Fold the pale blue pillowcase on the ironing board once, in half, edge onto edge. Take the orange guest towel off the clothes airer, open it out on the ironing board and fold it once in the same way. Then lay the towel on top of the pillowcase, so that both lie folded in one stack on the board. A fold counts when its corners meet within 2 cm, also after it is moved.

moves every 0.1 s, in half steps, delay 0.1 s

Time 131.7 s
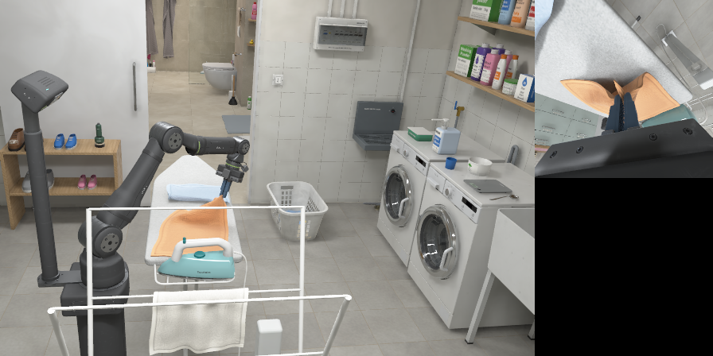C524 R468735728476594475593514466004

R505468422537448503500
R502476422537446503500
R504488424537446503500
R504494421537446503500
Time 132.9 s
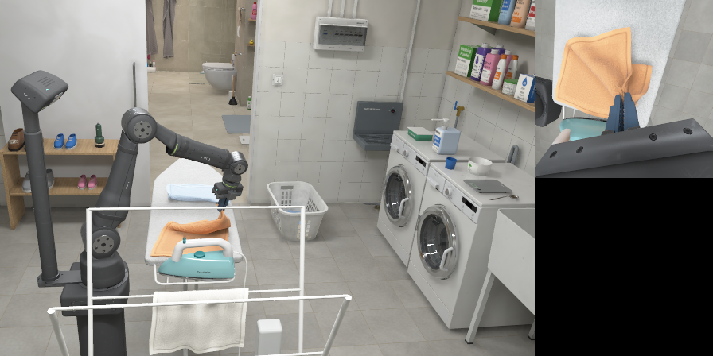C524 R470734688474595519577508564004

R504566435520470500500
R502574445511482500500
R502572456
R503558469
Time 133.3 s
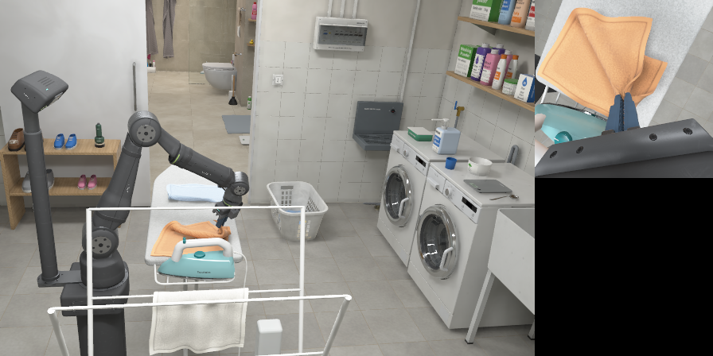C524 R470747675468591526564500577004

R500534483
hold
hold
R500500500
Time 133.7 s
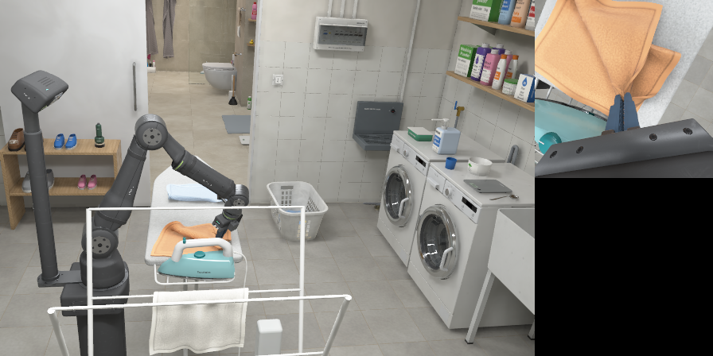C524 R470753672469591525564501577004

hold
R500500500501498499540
R500500500501498499540
R500500500500500500540
R500500500500500500540
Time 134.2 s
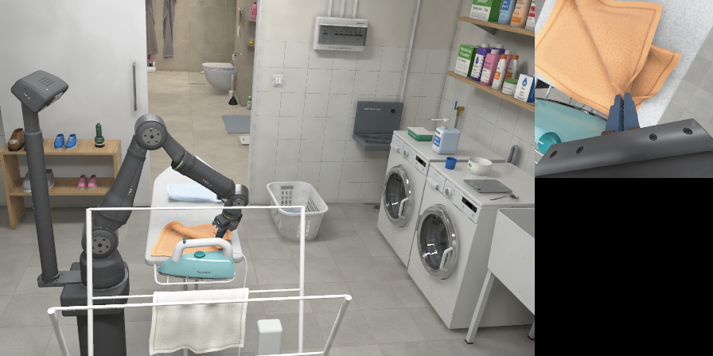C524 R470753672469591526564500577013

R500500500500500500537
hold
hold
hold
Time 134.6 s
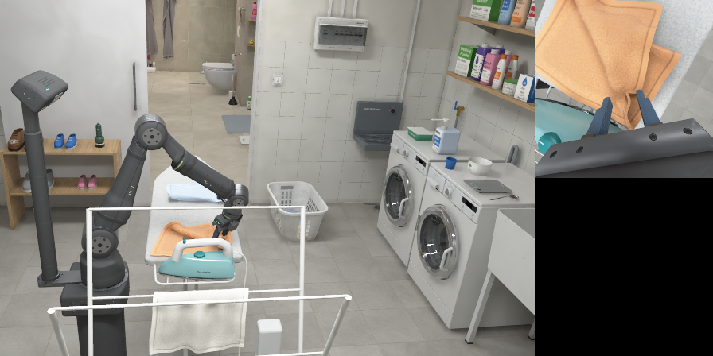C524 R470753672469591526564500577044

hold
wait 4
R504466496
R504432496499502499500
R493408504493518496500
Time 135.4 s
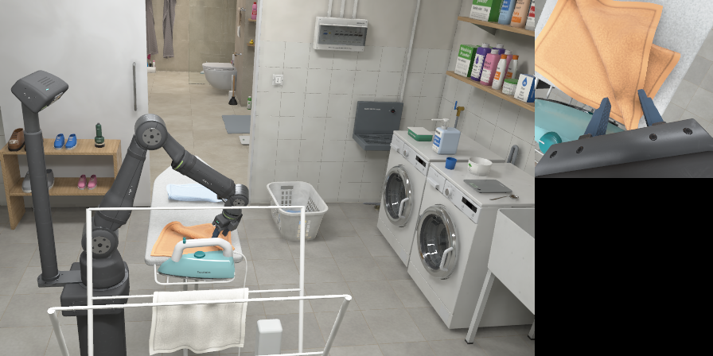C524 R471749672469591526564500577050

R477410517486534494500
R467426521485538493500
R469456519486534494500
R470470518487532496500
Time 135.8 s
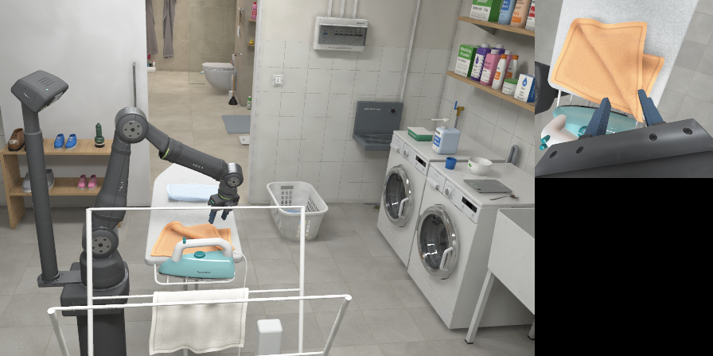C524 R466733675478595523579503562050

R469472519487534496500
R471472519487532496500
R470470518486532494500
R473470518487532496500
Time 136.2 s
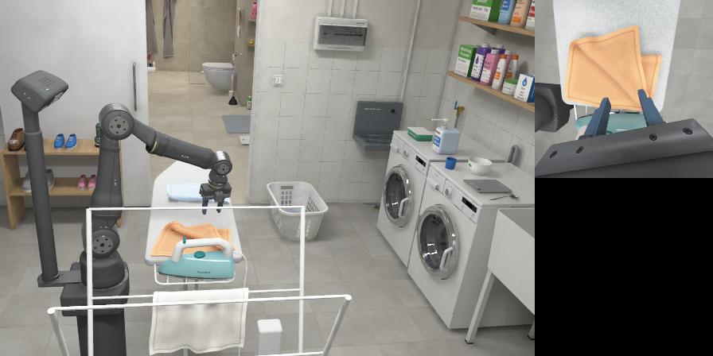C524 R460727679486597518591505541050

R470470518487532496500
R472472517487530496500
R472472517489530494500
R474474517489530494500
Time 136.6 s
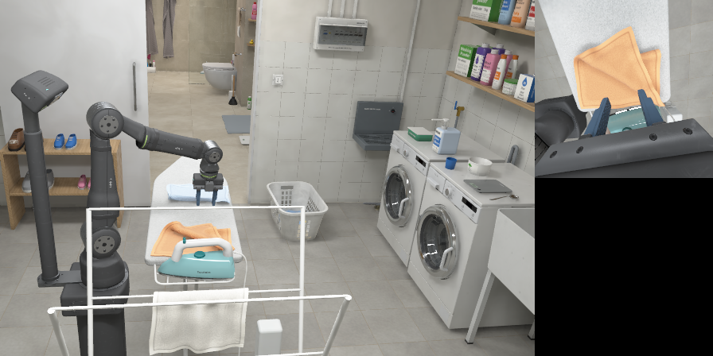C524 R454721682494599511598504519050

R472472517487530496500
R470470518487532496500
R469470517487532496500
R480482511492520497500
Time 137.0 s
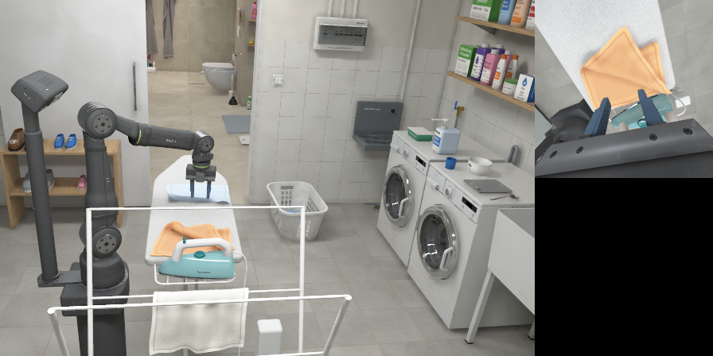C524 R448715686499600503600501497050

R493492504
hold
R500500500500500500500
hold
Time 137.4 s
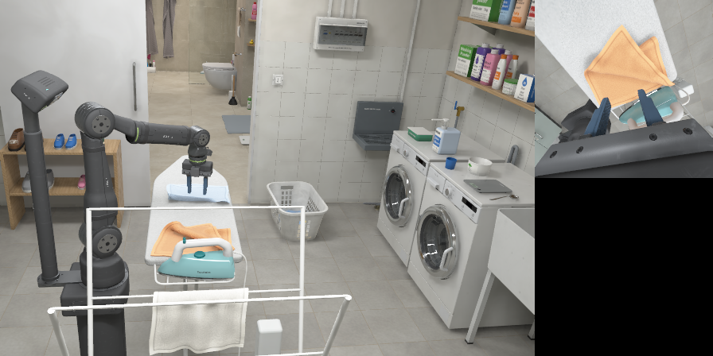C524 R447713687500600500600500491050

hold
R504524516487506504528
R510552530476512507500
R516578548463518511500
R518586553459522512500
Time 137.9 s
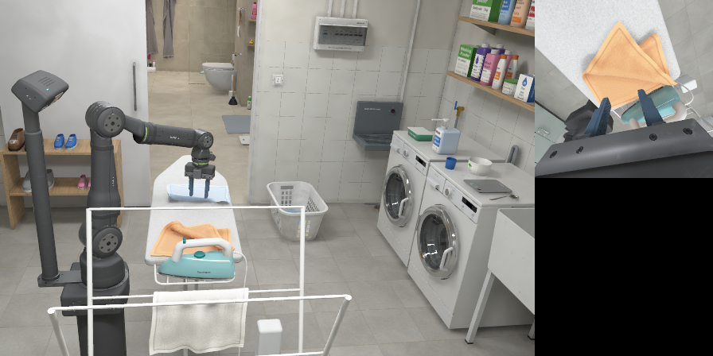C524 R448722692495599486599502483053

R522598565452524514500
R519596562452524514500
R519598565452524514500
R518596558453524512500
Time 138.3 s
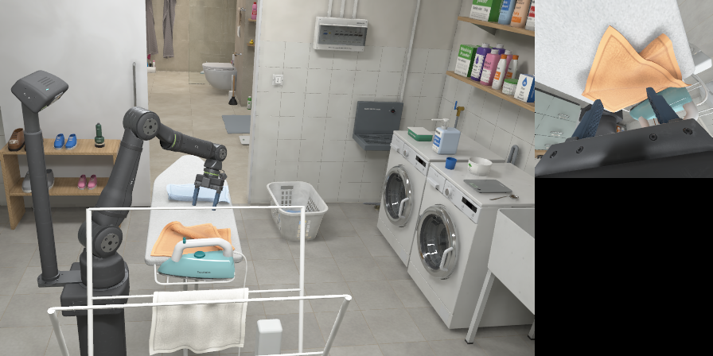C524 R453742705481587455594503465078

R514588545465518509500
R507572524480510505500
R503558511491504503500
R501548504
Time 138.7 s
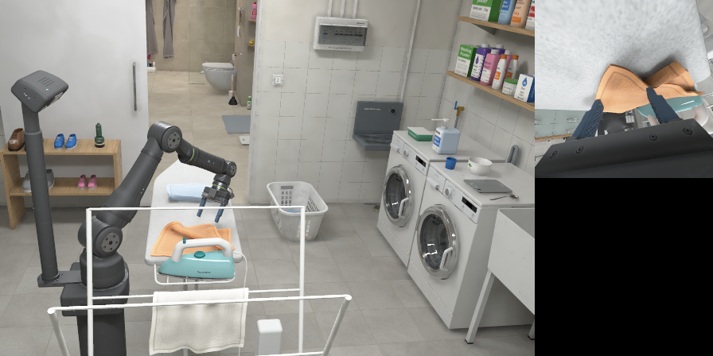C524 R455757712472576442590500457078

R500528500
hold
hold
hold
R500500500
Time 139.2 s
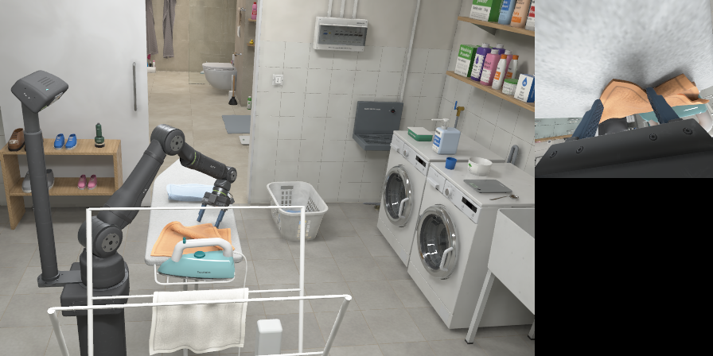C524 R455761712472577442590500457078

R500502500
R500504500
R500504500
R500504500
R500504500
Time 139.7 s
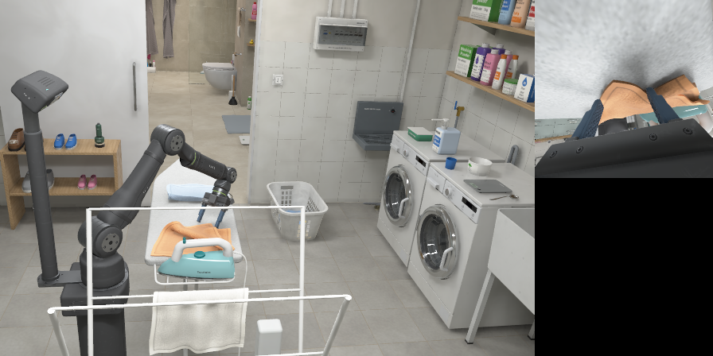C524 R455762712472577442590500457078

R500504500
R500504500
hold
R500504500
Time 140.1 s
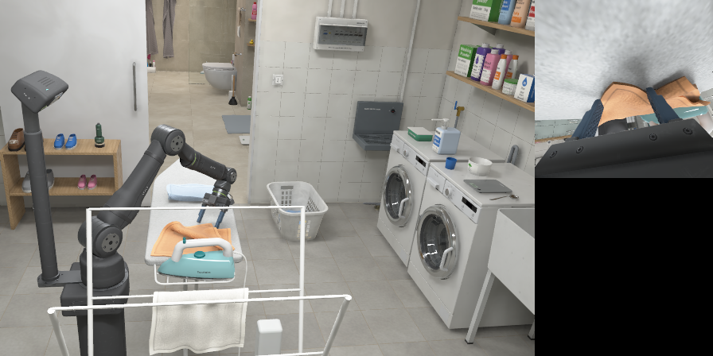C524 R455763712472577442590500457078

hold
R500504500
R500504500
R500504500
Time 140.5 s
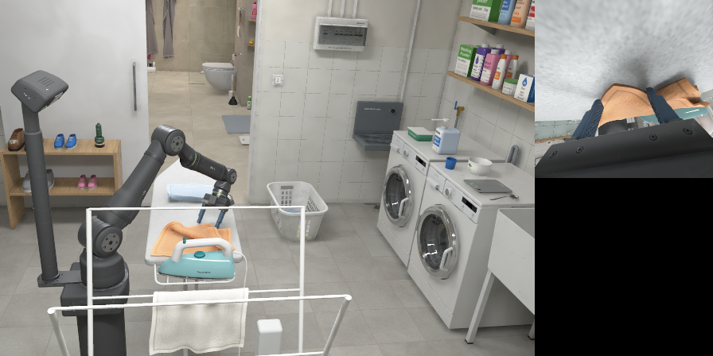C524 R455763712472577442590500457078

R500502500
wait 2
R500500500500500500490
R500500500500500500490
R500500500500500500490
hold
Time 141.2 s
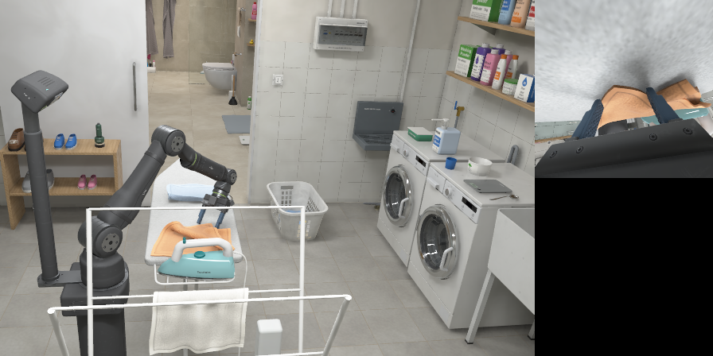C524 R455764712472577442590500457078

R500500500500500500490
R500500500500500500490
R500500500500500500490
R500500500500500500490
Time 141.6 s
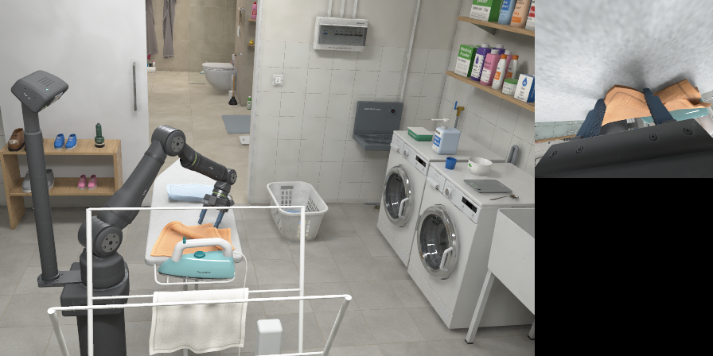C524 R455764712472577442590500457058

R500500500500500500490
R500500500500500500490
R500500500500500500490
hold
R500500500500500500490
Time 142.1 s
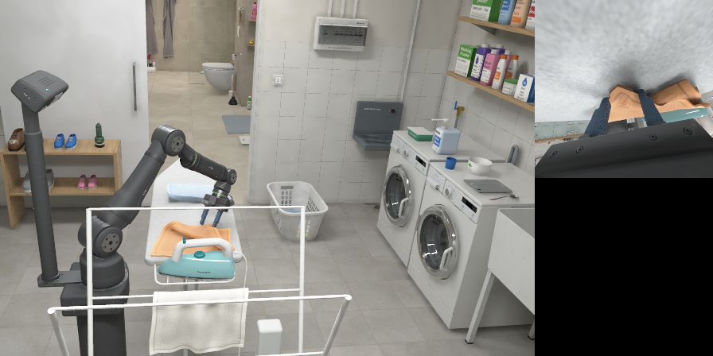C524 R455764712472577442590500457048

R500500500500500500490
R500500500500500500490
R500500500500500500490
R500502500500500500490
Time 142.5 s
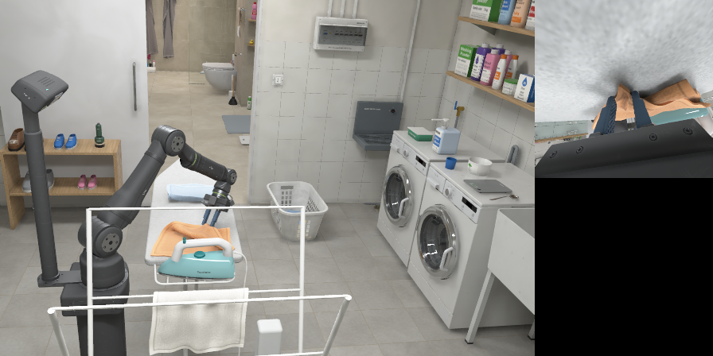C524 R455764712472577442590500457028

R500502500500500500490
R500500500500500500491
R500500500500500500491
R500500500500500500495
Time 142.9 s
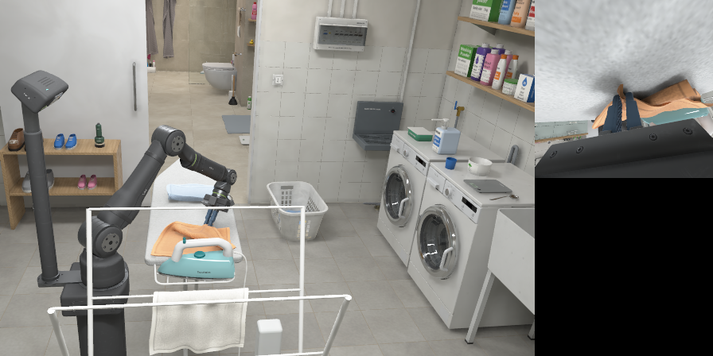C524 R455764712472577442590500457009

R500500500500500500495
hold
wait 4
R492468491
R485436481
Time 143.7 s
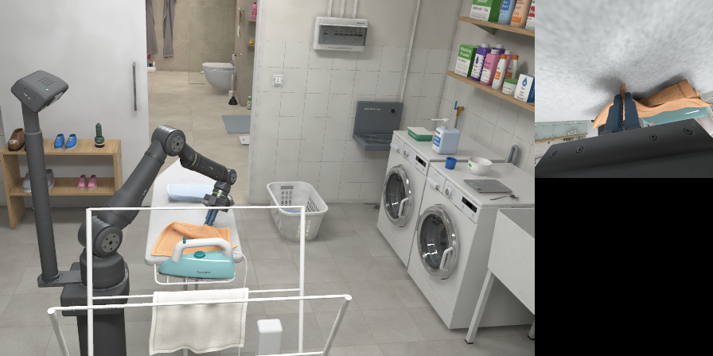C524 R455763712472577442590501457006

R478414471503502497500
R472412466507504496500
R464414457514508492500
R460424450519510487500
